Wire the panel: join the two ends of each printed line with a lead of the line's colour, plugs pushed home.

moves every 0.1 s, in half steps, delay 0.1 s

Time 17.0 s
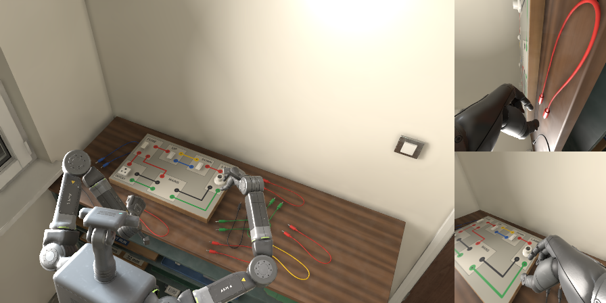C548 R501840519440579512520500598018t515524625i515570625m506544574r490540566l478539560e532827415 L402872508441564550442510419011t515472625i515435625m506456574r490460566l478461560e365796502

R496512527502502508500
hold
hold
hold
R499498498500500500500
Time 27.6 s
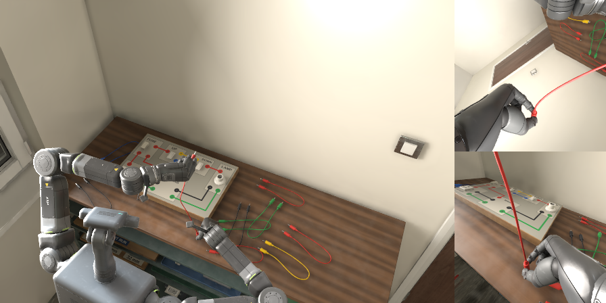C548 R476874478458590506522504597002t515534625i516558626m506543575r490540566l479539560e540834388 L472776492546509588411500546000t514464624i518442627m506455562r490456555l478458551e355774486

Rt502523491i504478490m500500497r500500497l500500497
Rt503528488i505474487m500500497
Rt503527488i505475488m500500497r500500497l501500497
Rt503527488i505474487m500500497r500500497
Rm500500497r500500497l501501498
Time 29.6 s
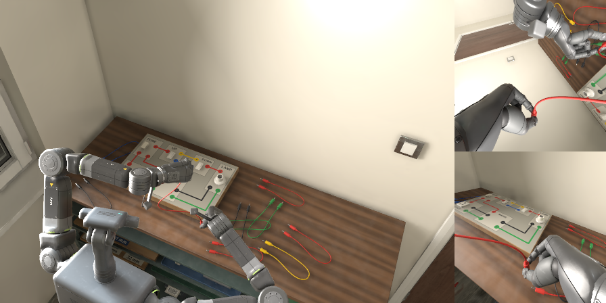C548 R482852480456589510529503596001t515535624i516557625m506545562r490543556l478542550e539826388 L466795501513546588401500514001t514464624i516442627m506455563r490456555l478458551e361773485

R516436528502510504500 L488526530468472503500
R516438532502510504500 L488524533470472502500
R517442538502510504500 L488522533469472500500t502485495e517506507
R518444545502510504500 L488522535468474498500e515508508
R517450547504510503500 L488520535469474496500
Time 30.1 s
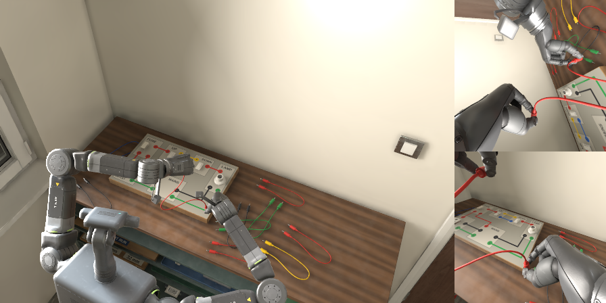C548 R487838488454588515537503593001t515535624i516557625m506545562r490543556l478542550e538821394 L463802508494568573400500492001t514464624i516442627m506455563r490456555l478458551e365775486

R517456552504510503500 L488522538468472494500
R514460555504510503500 L488520539468472494500
R514462560504510503500 L488518539470472493500t501485495
R515468562504510503500 L487518540470472490500
R516472563504512503500e480484546 L487518540470472488500
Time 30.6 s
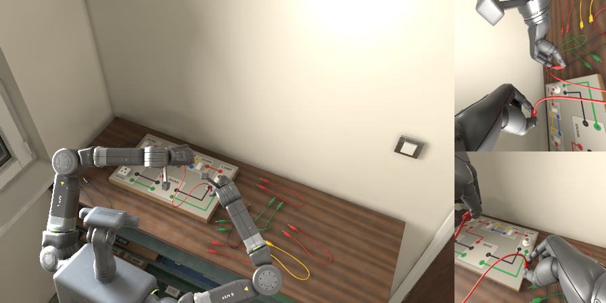C548 R491829502453586521544502590001t515535624i516557625m506545562r490543556l478542550e535817404 L461808517483585550405499469000t513464624i516442627m506455563r490456555l478458551e368779490

R514478564504512503500e479484544 L488518542470474488500
R511482566504510503500 L488518544471474488500
R511490566504510503500t502514495i502487495 L488518542472472485500
R512492568504510503500t502513496i502488496 L488516542473472482500
R512498568504512503500 L488516542473472482500e496520515
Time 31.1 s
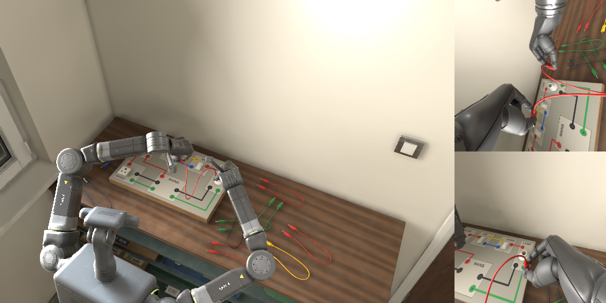C548 R495826518453584526551502586001t515535624i516557625m506545562r490543556l478542550e529815415 L458813526485596524414499449000t513464624i516442627m506455563r490456555l478458551e368785494

R509502567504510503500t502514495i502487495 L488516542473474482500
R507508568504510503500 L488518542475472481500
R509512567504510503500t502512496i502488496 L488518542476472479500
R506518566504512503500t502514495i502487495e467502546 L488518544478472478500
R505522563504512503500t503517494i503484494 L488518542478474478500t501486495i503516494
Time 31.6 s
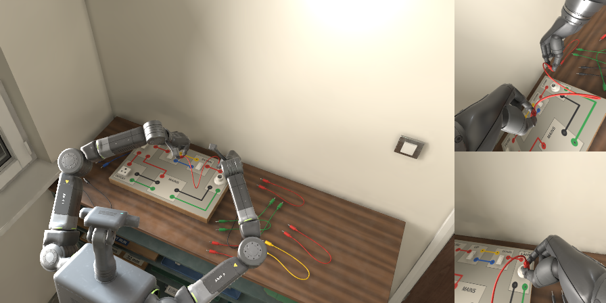C548 R498829535453582532558502581001t515535624i516558625m506545562r490543556l478542550e522816426 L457818536498600501428499431000t513464624i516442627m506455563r490456555l478458551e366790498

R504526561505510502500t502514495i502487495 L488518542479472477500
R505534558505510502500t502513496i502488496 L488520539478472475500
R504540556504510503500t502514495i502487495 L491520540480472474500
R502544553504512503500t502512496i502488496 L490522538482472473500
R497548548504510503500 L490522538484472472500t505485496
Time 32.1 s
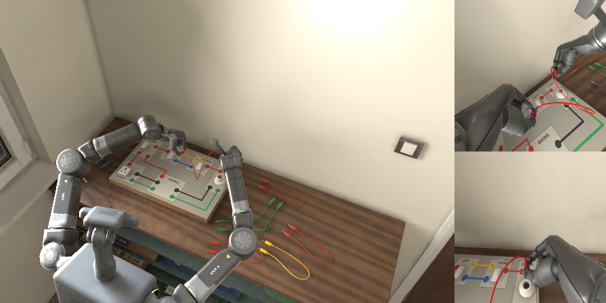C548 R499837550454580538564501576001t515535624i516558625m506545562r490543556l478542550e515819436 L455823545519597486445499417000t510464624i517443626m506455563r490456555l478458551e361797503

R498550541505510502500 L491524536484472472500e474524511
R496552536504510503500 L493524535486474471500
R496552529503508501500 L494526532487474471500
R496552522503506501500 L495530530489472470500
R495550516 L496534529490474471500
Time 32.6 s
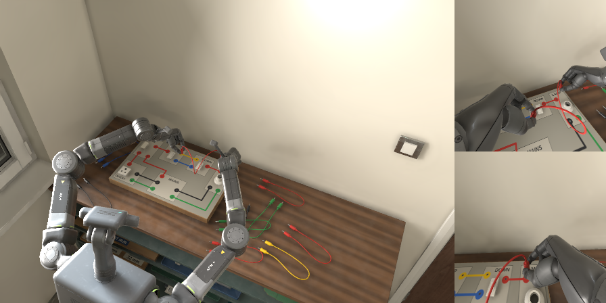C548 R499850559456579543569500572001t515535624i516558626m506545562r490543556l478542550e510826442 L455830554545587482465499406000t511464624i517443626m506455563r490456555l478458551e354803505

R495548512e487520513 L501544529493478477500
R495544507 L505552524494484483500t506484495i501514495
R496538504 L511560517
R496530500 L513552507
L509530500502500499500
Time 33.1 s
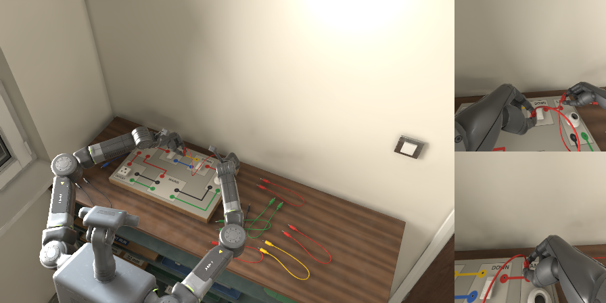C548 R498861561456579543570500571001t515535624i516558626m506545562r490543556l478542550e508830444 L457842560557580483475497403001t512465625i516443626m506455563r490456555l478458551e352810508

hold
hold
hold
R499498498
hold
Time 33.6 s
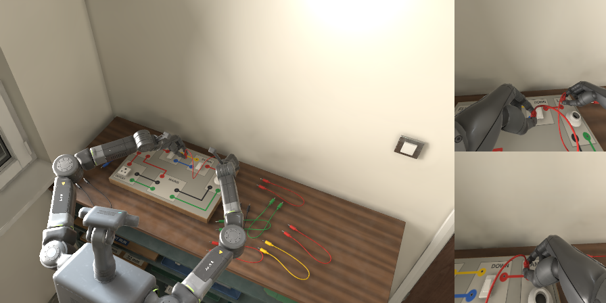C548 R497861561456579543570500571001t515535624i516558626m506545562r490543556l478542550e508831443 L457843560558580484475498403001t512465625i516443626m506455563r490456555l478458551e352811508

L503498496
L504496496
L504496496
hold
hold
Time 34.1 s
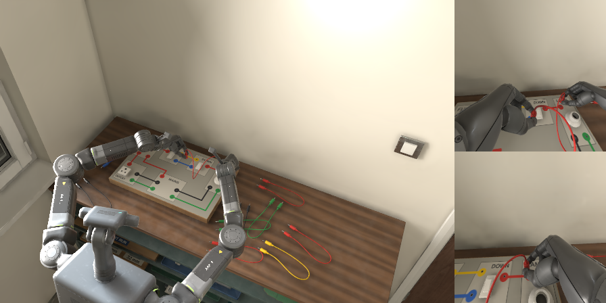C548 R497861562456579543570500571001t515535624i516558626m506545562r490543556l478542550e508831444 L458843559558580484475498403001t512465625i516443626m506455563r490456555l478458551e353811508

R503504492505500497500
R505512488510500497500
R504518487510498497500
R504514491506498499500
R499512494
R500510496
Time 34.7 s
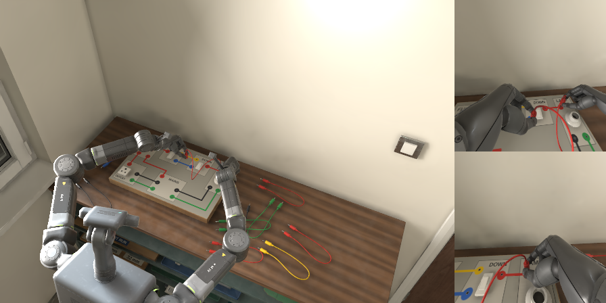C548 R498864560457577547569495572001t515535624i516558626m506545562r490543556l478542550e512833441 L458843559558580484475498403001t512465625i516443626m506455563r490456555l478458551e353811508

R498508496
R501506497 Lt503484495
hold
hold
hold
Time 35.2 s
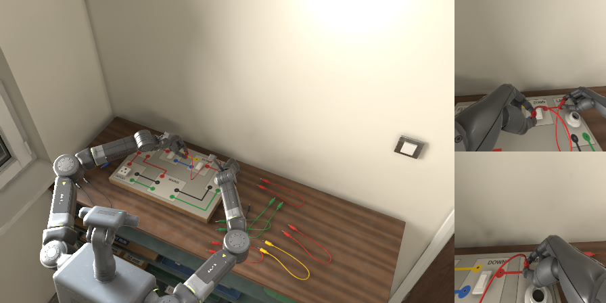C548 R498866560457577547569495572001t516535624i516558626m506545562r490543556l478542550e512834441 L458843559558580484475498403001t512464625i516443626m506455563r490456555l478458551e353811508

R499500498
R499502498500498500500
R501510497500486500500
R502518499500476500500t502513496i502486495
R501522497500490500500t502516494i503483493
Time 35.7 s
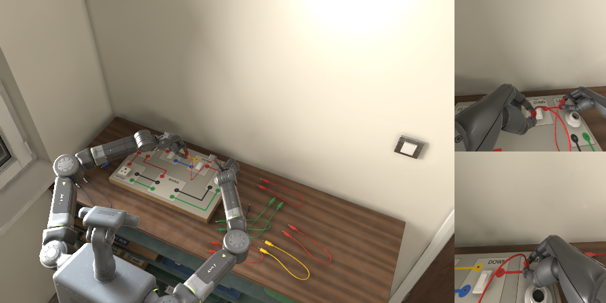C548 R498867560455577545566494575001t516535624i516558626m506545562r490543556l478542550e512836441 L458843559558580484475498403001t512464625i516443626m506455563r490456555l478458551e353811508

R497524495500516500500t501519493i503481492e502496499
R494518492500536500500t501521492i504478491
R494518492497542499500t501524490i505476489
R492518493497542499500t501526488i505474487
R493518495497538499500t501526489
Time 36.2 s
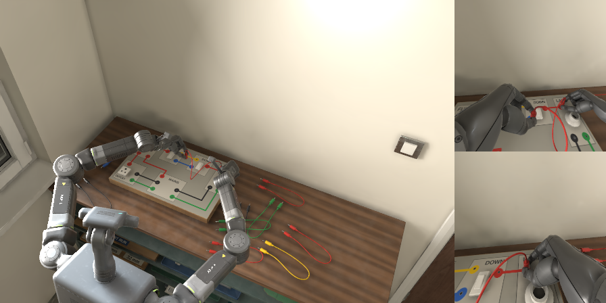C548 R498869560463576553577494563000t517536624i516557625m506545562r490543556l478542550e512833441 L458843559558580484475498403001t512464625i516443626m506455563r490456555l478458551e353811508

R494518496497526499500i505473487
hold
hold
R499516498498500501500
hold
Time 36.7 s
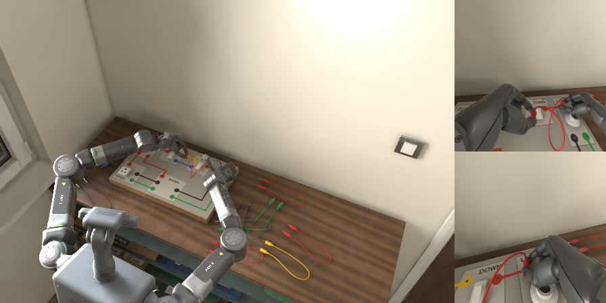C548 R498869560471576558586494551000t518537624i517557625m506545562r490543556l478542550e510833442 L458843559558580484475498403001t512464625i516443626m506455563r490456555l478458551e353811508

hold
R498506496
R498498496t499519493i503479491
Rt500507498i501493498
R498498496t501500500i501500500
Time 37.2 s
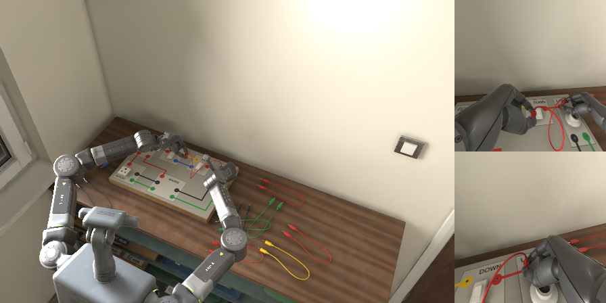C548 R498868560471576558586494551000t517536624i516557625m506545562r490543556l478542550e510833442 L458843560558580484475498403001t512464625i516443626m506455563r490456555l478458551e353811508

R500500496t501499500i501501500
Rt500498500i500501500
Rt500498500i500502500
Rt500498500i500502500
hold
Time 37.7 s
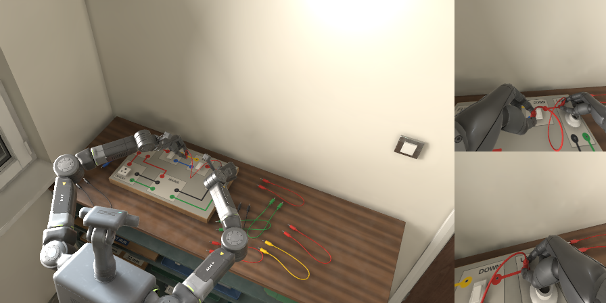C548 R498869559471577557586495551006t518532624i517561626m506545562r490543556l478542550e510833442 L458843560558580484475498403001t512464625i516443626m506455563r490456555l478458551e353811508

Rt499499500i499502500m500499504r500499502l500499501
Rt498499500m500499506r500498506l501498505
Rt498499500m500497506r500499504l500499504
Rm500500506r500497504l500500505
R499496498t499499500m500500505r500498504l500499504
R499488498m500501504l501499504
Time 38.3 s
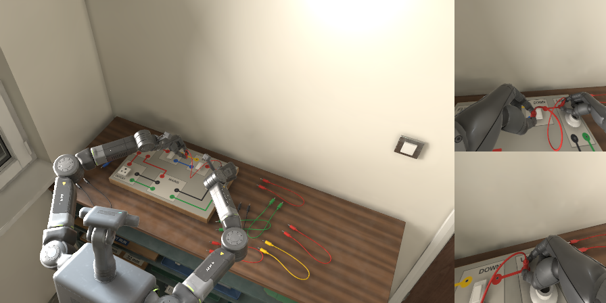C548 R498869559471577557586494551007t516531624i516563626m507543570r490540561l478540556e510833442 L458843559558580484475498403001t512464625i516443626m506455563r490456555l478458551e353811508

R498480501
R499474503m500500502r500500502e490484507
R497474504
R498480501i499500499r500501501l500500501
Rr500501501
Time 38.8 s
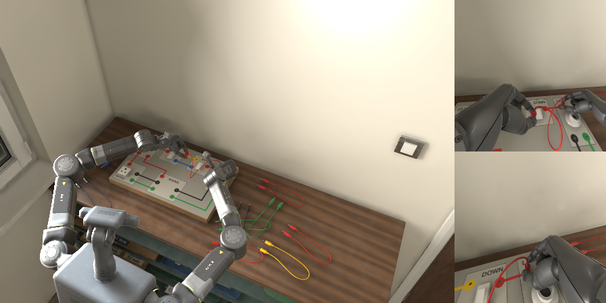C548 R498864560471577557586494551007t516531624i516563626m507543574r490539565l479539559e509830443 L458843559558580484475498403001t512464625i516443626m506455563r490456555l478458551e353811508

Ri499500500
hold
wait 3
R502498495
hold
hold
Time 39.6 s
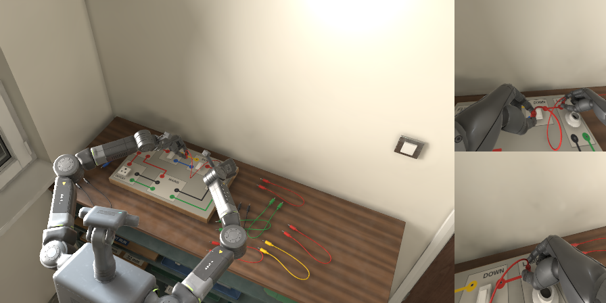C548 R498864560471577557586494551007t516531624i515563626m507543574r490540566l478539560e510830442 L458843559558580484475498403001t512464625i516443626m506455563r490456555l478458551e353811508

R501498497
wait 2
R502498499
R502500499t499502500i500497500
R502500499t500504500i501494500
Rt500504500
Rt500499500i500498500
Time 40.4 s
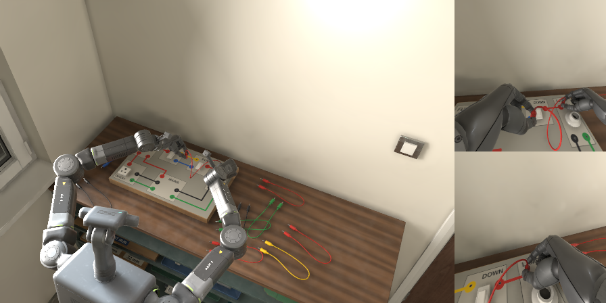C548 R498864560471577557586495551004t515533624i516559626m507543574r490540566l478539560e509830443 L458843560558580484475498403001t512464625i516443626m506455563r490456555l478458551e353811508

Rt500506498i501494497m500500499r500500499l500500499
Rt501514495i502486494m500500497r500500497l501500497
Rt501512496i502490496
R501500497m500500497r500500497l501501497
R499502498500498500500t501511497i502491497m500500497r500500497l501500497
R499506498500488500500m500500497r500500497l500500498
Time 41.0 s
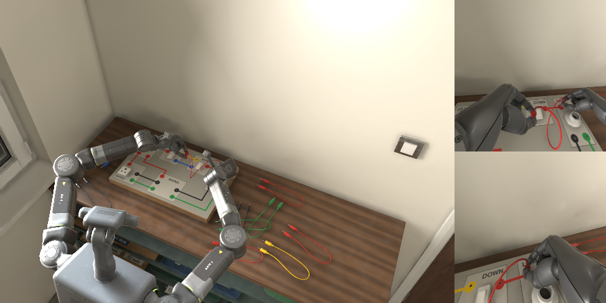C548 R498864560471577557586494551000t516535623i517555624m507544571r490540562l479540556e509830443 L458843559558580484475498403001t512464625i516443626m506455563r490456555l478458551e353811508

R502510499500482500500t501513496i502489496m500500497r500500497l500500498
R501514497500496500500t501515495i502486494m500500497r500500497l500500498
R498516496500516500500t501518493i502483492m500500497l500501498 Lt503483494i502513495
R494516496499530498500t500521492i502481491m500500497r500501498l500501498
R494518496497530499500t501523490i503479490m500500497
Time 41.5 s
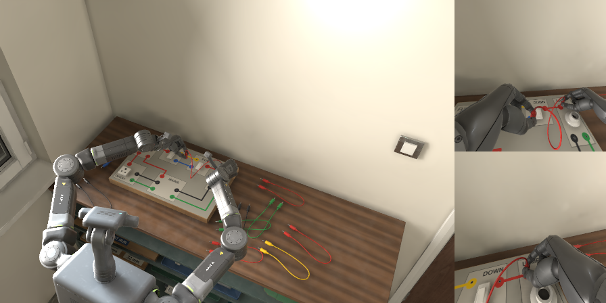C548 R498865560471576558586494551000t517536623i517555624m507544566r490540558l479540553e509831443 L458843559558580484475498403000t511464624i516442626m506455563r490456555l478458551e353811508

R497520499497508499500t501524489i504478489l500501498
R500520500498486501500t501524490m500501498r499501499e505506497
R504520498498480501500t501523490l500501499
hold
Rt500523490r500502499
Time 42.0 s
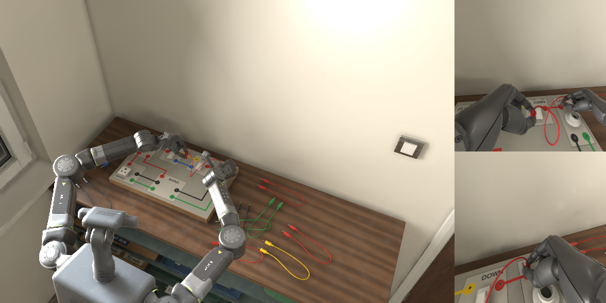C548 R498865560471576559586493551000t518536623i516554624m507545563r490541557l478542551e509831443 L458843559558580484475498403000t511463624i516442626m506455563r490456555l478458551e353811508

R499520498
hold
R499522498496494500500
R502524499496480500500
R502526499t499522490i504479490
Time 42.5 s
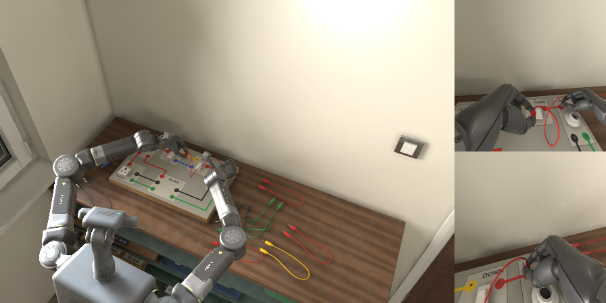C548 R498866560468576556583494555000t518537623i517554624m507545563r490543556l478542551e510831442 L458843559558580484475498403000t511463624i516442626m506455563r490456555l478458551e353811508

R501520497497504499500t499518493i503483492
R498520496497526499500
R496518496497536499500
Rt497519493i497483492m500500501r500500501l501500501
R501514502499498498500t497520492i497482491
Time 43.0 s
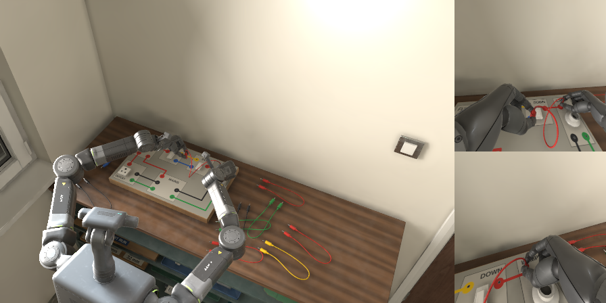C548 R498866560475576560590495544000t521538623i524553624m507545563r490543556l478542551e508832444 L458843559558580484475498403000t511463624i516442626m506455563r490456555l478458551e353811508

R505514502499484498500t497520492i496481491
R509514500499486498500t499519492i498480490
Rt500520491i503478489r500500499
hold
hold
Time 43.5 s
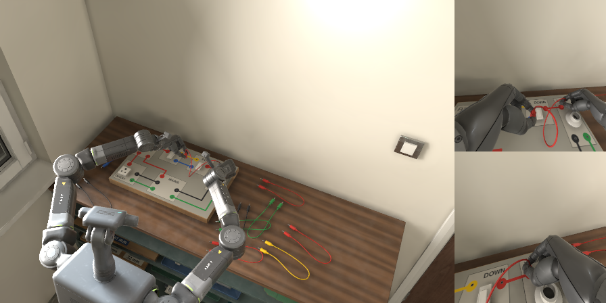C548 R497866562471576558585493552000t520542622i517550623m507545564r490543556l479542552e509832443 L458843560558580484475498403000t511463624i516442626m506455563r490456555l478458551e353811508

hold
R504508494498500501500
R501498497500500500500i504481491m500500499l500500499e496494504
R501498497t497513495i502488494m500500502r500499502l500499501
R501498497t496500500i500501500m500499505r500497504l500499503
Rt495491502i498511502m499499509r500499506l501497506
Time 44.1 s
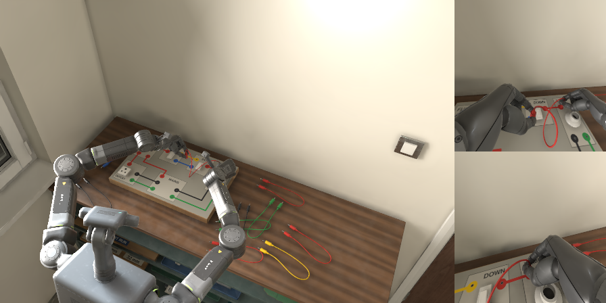C548 R497865562471576558585493551000t519541622i517551623m507544566r490541558l478541553e509831443 L458843559558580484475498403000t511463624i516442626m506455563r490456555l478458551e353811508

Rt496489502i498513502r500499504l501498506
Rt495489502i498513502m500500505r500500503
Rt496492501i499505501r500500502l500500503
Rt499498500i500501500m500500502r500500502 Lt504485495i502515495
R500494496t501499500i500501500r500500502 L504500500
